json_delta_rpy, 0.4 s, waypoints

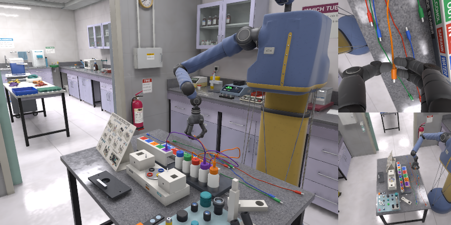R 456 -373 88, 4 6 -100, 87 -50 0, 5, tips 0 -17 158, 15 7 160, -15 14 160. Base. Camera 1669 499 690, -71 -65 -27, -68 74 -1

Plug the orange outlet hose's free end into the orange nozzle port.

{"arm": {"position": {"x": 58.3, "y": 40.0, "z": 70.0}, "rotation": {"roll": 8.2, "pitch": -4.6, "yaw": 0.0}, "grip": 0.00, "thumb": {"thumb_x": 0.0, "thumb_y": 6.0, "thumb_z": -3.0}, "index": {"index_x": 0.0, "index_y": -5.0, "index_z": -2.9}, "middle": {"middle_x": 0.0, "middle_y": -5.9, "middle_z": -2.5}}, "base": {"forward": -0.1, "left": 0.0, "turn_left": 0.0}}
